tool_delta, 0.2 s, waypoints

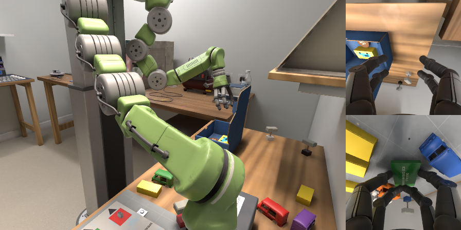R 57 390 116, 3 90 -43, 100 0 6, 49, tips 18 -28 147, 18 37 146, -18 4 146, -18 -7 146. L 271 292 953, 25 92 -31, 55 13 82, 66, tips 18 41 147, 18 -41 147, -18 -41 147, -18 41 147. Base. Camera 1199, 1 34 94, 100 -3 0

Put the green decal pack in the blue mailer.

R493499469500500500485t500508498i500487498m500487494r500511495 L500500499500500500501t500500500i500499499m500500500r500500500 B500500500
